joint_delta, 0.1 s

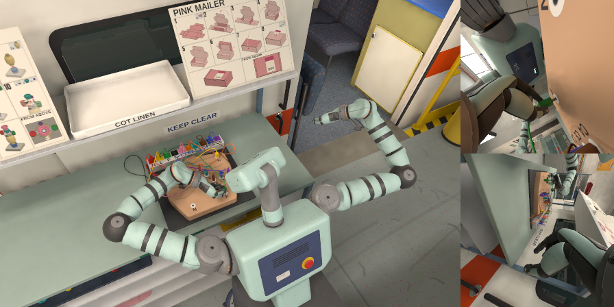R joints 135 134 -86 110 -64 77 63, 480 -433 180, 74 -5 -67, 8 100 2, 16, tips 12 19 105, 12 59 105, 5 36 62. L joints 119 84 -86 124 -29 70 5, 399 63 83, 8 -85 -52, 100 10 0, 3, tips 14 -28 104, 14 -48 104, 6 -38 52. Torso joints 59. Base. Camera -220 322 1096, 58 -27 -76, -44 -90 -2

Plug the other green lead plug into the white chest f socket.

R500499500500500500500501t500500500i500500500m500500500 L493498497501497496496497t501490497i501510496m500500500 B500500500
